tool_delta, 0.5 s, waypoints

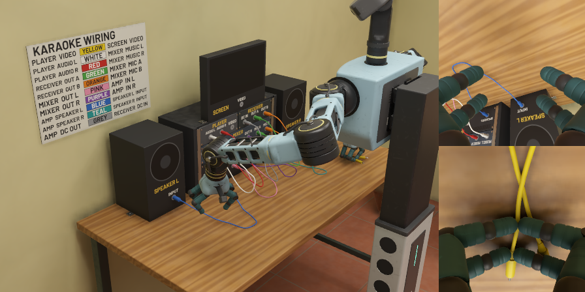R 564 1025 2073, -1 100 1, 71 0 70, 0, tips 19 -2 108, 19 13 107, -19 9 106, -19 -9 107. L -30 823 1370, -9 95 29, -95 0 -30, 58, tips 19 37 119, 19 -37 119, -19 -37 119, -19 37 119. Base. Camera 1015, 0 41 91, 100 1 0

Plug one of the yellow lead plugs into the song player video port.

R501502464501500500500t500508494i500486492m500487493r500514492 L498499500500500500501t500500500i500500500m500500500r500501500 B500500500
